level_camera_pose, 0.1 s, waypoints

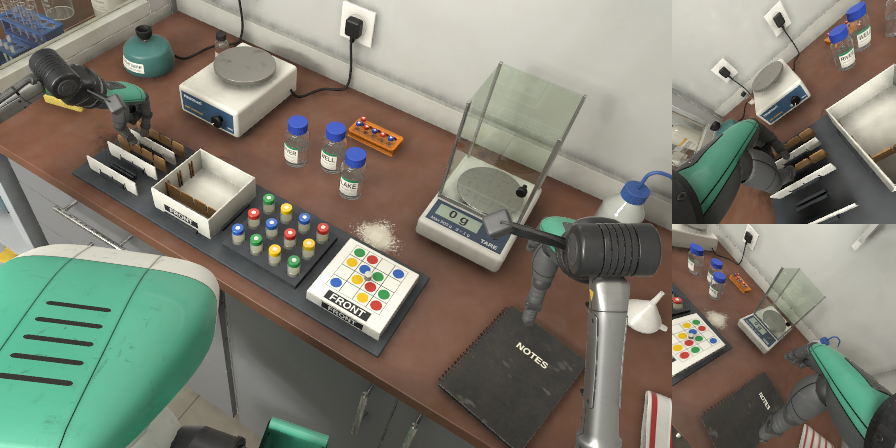R 306 585 429, 1 100 0, 30 0 95, 96, tips 15 -12 123, 21 106 124, 4 106 125, -13 107 122, -28 104 102. L -319 741 839, 3 100 3, -52 4 -86, 3, tips 15 -34 124, 16 -60 125, 6 -43 74, -10 -40 66, -21 -39 60. Base. Camera 1724, 6 76 65, 100 -8 0
R577646357501600500530500595096t500500500i500500500m500500500r500500500l500500500 L420685460503600503448504414003t500500500i500500500m500500500r500500500l500500500 B500500500

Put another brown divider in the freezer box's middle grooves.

R577646357500600500530500595096 L416693464502600502447503415003
